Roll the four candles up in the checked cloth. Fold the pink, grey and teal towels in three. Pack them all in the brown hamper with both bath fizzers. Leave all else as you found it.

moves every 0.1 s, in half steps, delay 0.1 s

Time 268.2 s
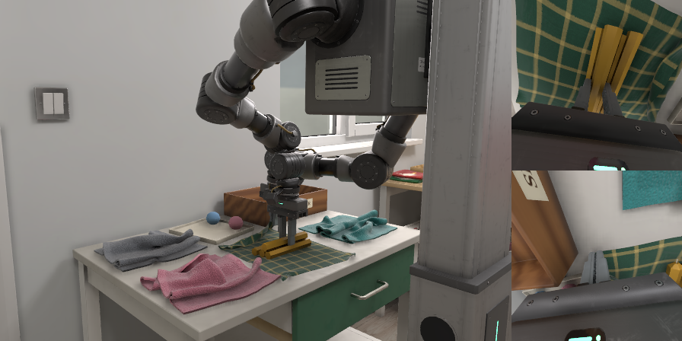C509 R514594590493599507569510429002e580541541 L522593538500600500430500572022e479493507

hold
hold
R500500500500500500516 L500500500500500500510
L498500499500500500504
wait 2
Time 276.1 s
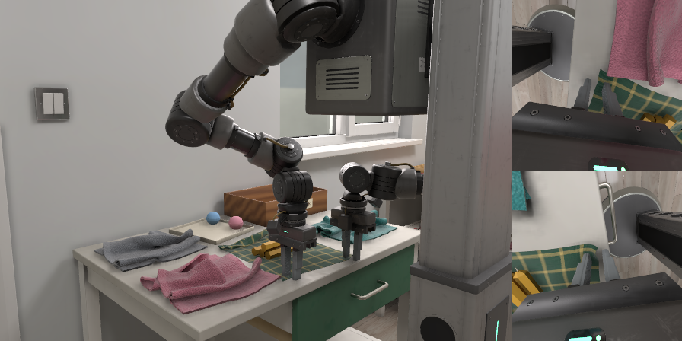C509 R564599524499600500570501428020e641547512 L522599492500600500430500572022e465504490

R501504498499500497497 L500504500500500500497
L501504498500500500497
R501504498500500500497
R501504498500500500500 L501504498498500499497
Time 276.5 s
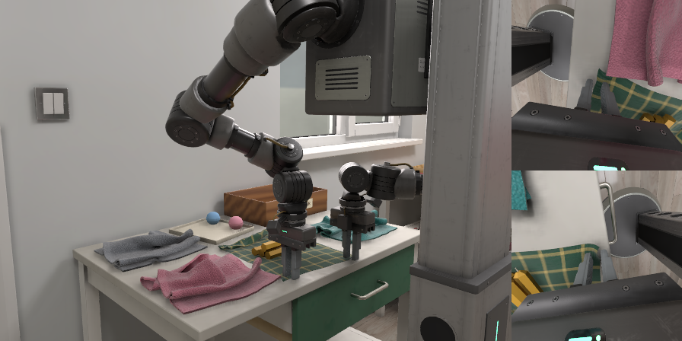C509 R564599524500600500570500428014e641547511 L522599492500600501430499572017e465504490

R503504499500500500497
L501504498498500499497
R503504499498500499497
L501504498500500500497
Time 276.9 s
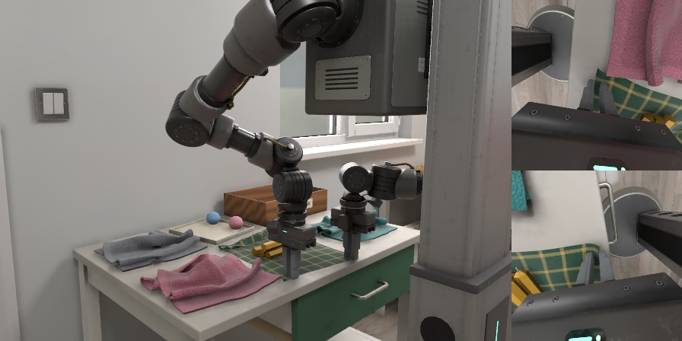C509 R564599524499600500570501428008e641547512 L522599492500600500430500572012e465504490

R501506498499500497497
L501504498500500500497
hold
R501504498500500500500
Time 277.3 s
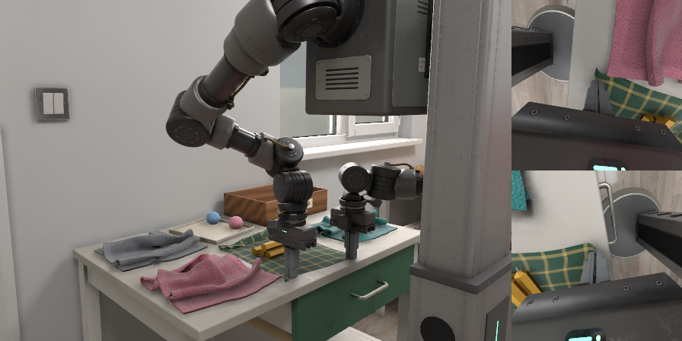C509 R564599524500600500570500428002e640547511 L522598492500600501430499572000e465504490

hold
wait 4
R502506501
hold
hold
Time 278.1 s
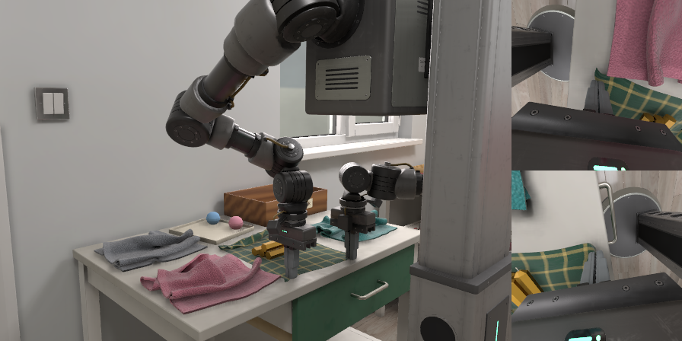C509 R564599524500600500570500428002e641547512 L522598492500600500431499572000e465504490

R500504500
hold
hold
hold
R500506500
hold
hold
R502504501
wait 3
R500506500
hold
hold
L500506500
R500504500
L500504500
hold
hold
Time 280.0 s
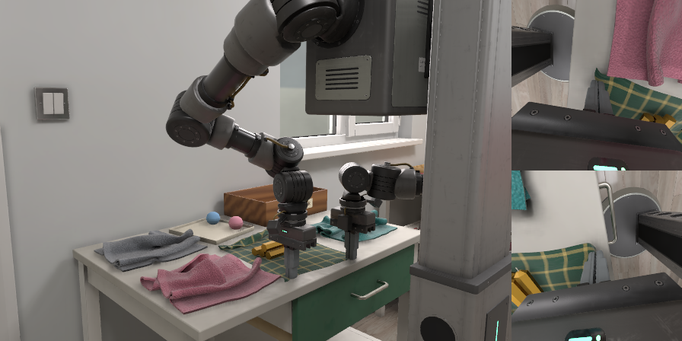C509 R564599524500600500570500428002e641547512 L522598492500600500431499572000e465504490

hold
R502506501
hold
hold
R500504500
hold
hold
R500506500
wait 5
L500498500500500500524
L498494499499498497500
L498488499
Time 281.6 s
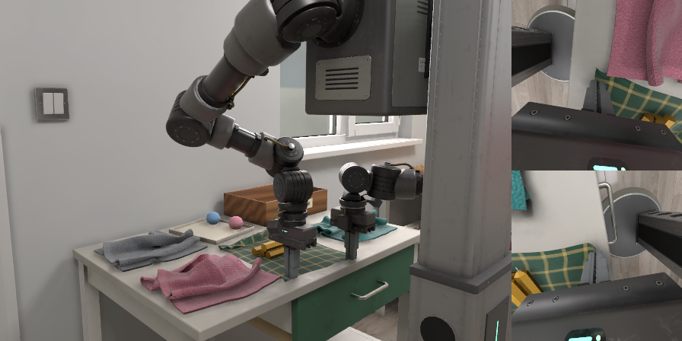C509 R564599524500600500570500428002e641547512 L522598492500600500430499572011e465504491

L497482497
L494476489
L489474480
L486480475
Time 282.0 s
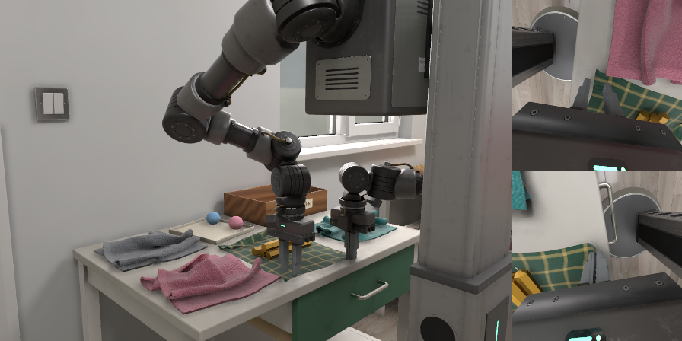C509 R564599524500600500570500428002e641547512 L521594490501600500430500571025e464502490

L484486474
L487492480
L490496487
L494500493
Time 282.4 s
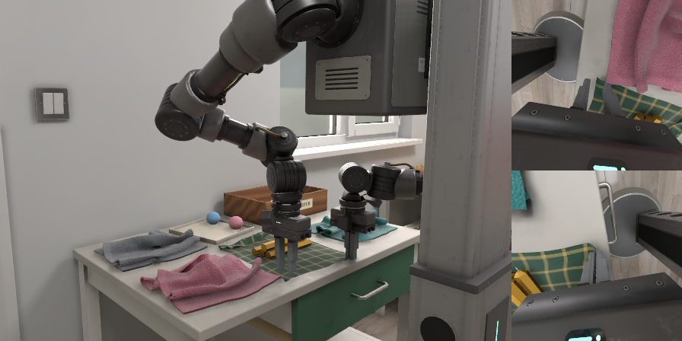C509 R564599524500600500570500428002e641547512 L518591486501600500430500571025e460501488

hold
hold
hold
L501500513500500500526
L501500524
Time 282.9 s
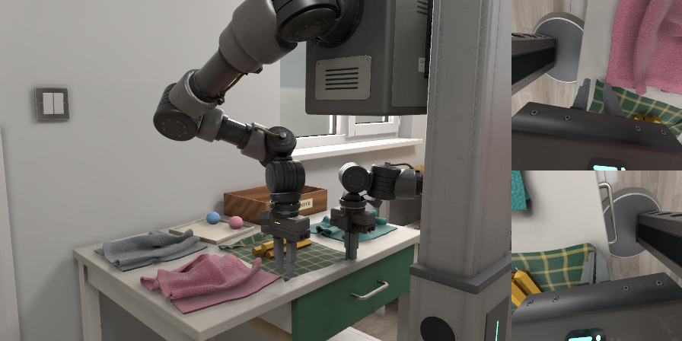C509 R564599524500600500570500428002e641547512 L518591485501600500430501571025e459501488

L500502537499502502500
L499504540
L500506539
L500508528
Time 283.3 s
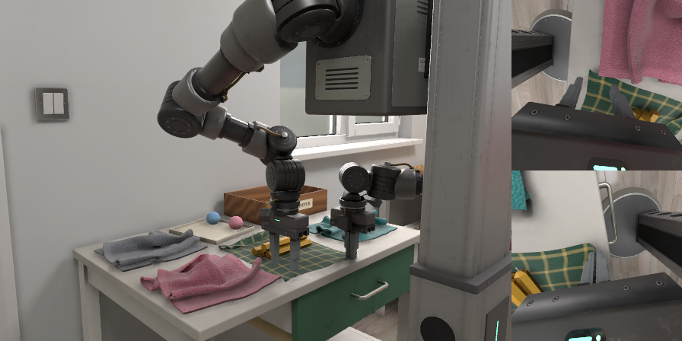C509 R564599524500600500570500428002e641547512 L518592493500600500430500572051e461499490

L499514519
L498522510
L499522504
L499518502
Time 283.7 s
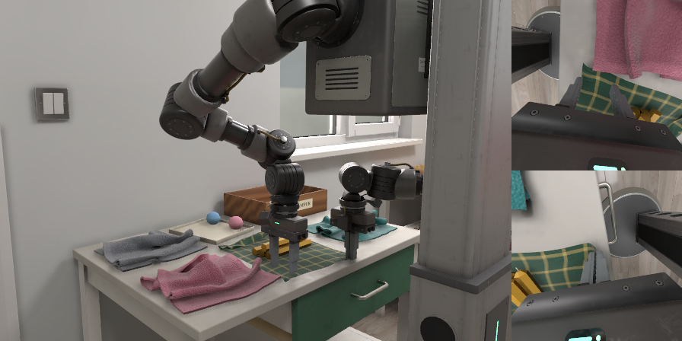C509 R564599524500600500570500428002e641547512 L518595496500600499431500572051e462500490

L499514502e502502501
L500510500e502500501
L500504500
hold
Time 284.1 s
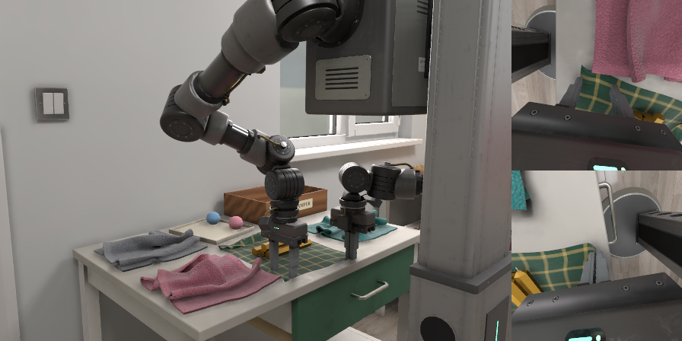C509 R564599524500600500570500428002e641547512 L518598496500600500431500572051e462501490

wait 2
L500502500
L500504500
L500506500
hold
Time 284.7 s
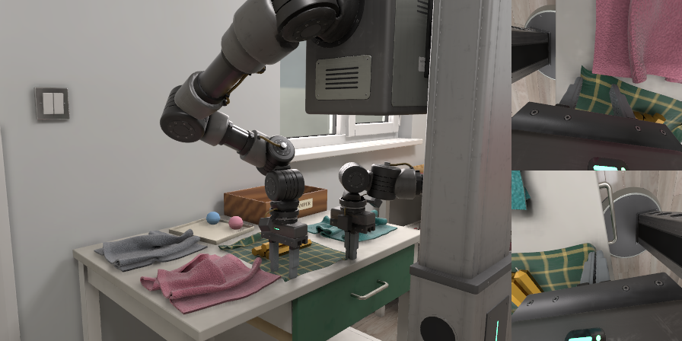C509 R564599524500600500570500428002e641547512 L518598496500600500431500572051e462502490

hold
L500504500500500500497
L499504502
L497504503
L497504503500500500497
L497504503
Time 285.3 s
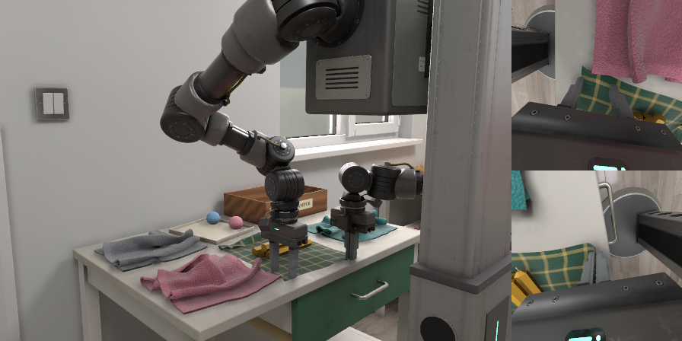C509 R564599524500600500570500428002e641547512 L517598496500600500431500572048e462502489

L497504503500500500497
L496504505
L494504504500500500497
hold
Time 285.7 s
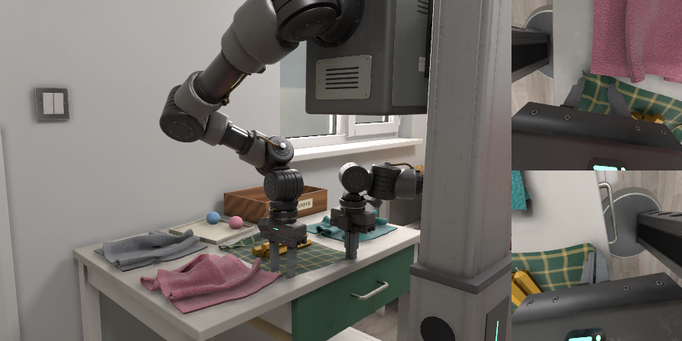C509 R564599524500600500570500428002e641547512 L517598497500600500431500572043e462502489

L495504502500500500497
L496504505
L496504505500500500497
L494504504
